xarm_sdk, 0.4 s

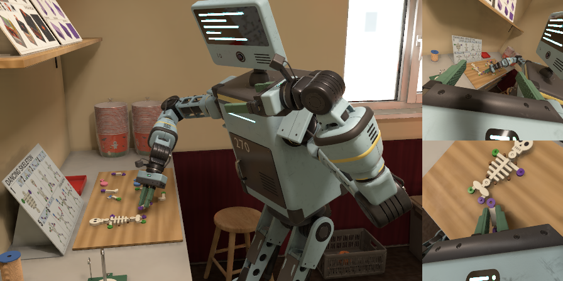R 411 -262 865, 47 33 -82, 57 -82 0, 15. L 334 336 1354, 30 -94 -16, -90 -33 27, 110. Base. Camera 867 1187 1528, -44 -86 -27, -89 46 -2
right.set_servo_cartesian([411.2, -262.4, 865.4, 180.0, -35.0, 34.7])
right.set_gripper_position(113)
left.set_servo_cartesian([334.2, 336.1, 1354.1, 120.7, -71.8, -11.8])
left.set_gripper_position(850)
base.move(0.0, 0.0, 0.0)

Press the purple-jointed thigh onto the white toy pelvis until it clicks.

right.set_servo_cartesian([409.6, -232.3, 859.0, 179.8, -34.4, 35.0])
right.set_gripper_position(0)
left.set_servo_cartesian([334.4, 336.2, 1353.9, 120.7, -71.8, -11.7])
